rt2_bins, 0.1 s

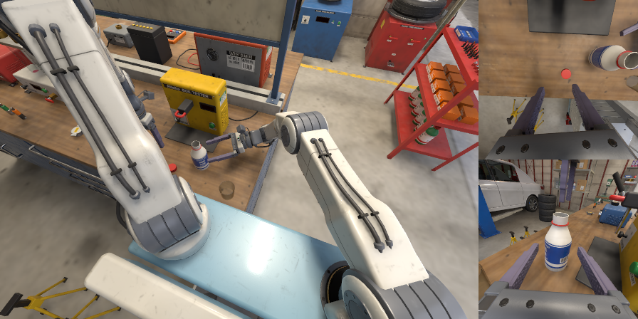R 605 300 91, -49 83 -26, 86 50 0, 80. L 518 480 164, 0 0 -100, 13 -99 0, 56. Camera 226 26 707, 52 20 -83, 36 -93 0

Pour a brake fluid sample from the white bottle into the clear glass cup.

0 123 137 125 128 128 127 0 128 128 128 128 128 128 76
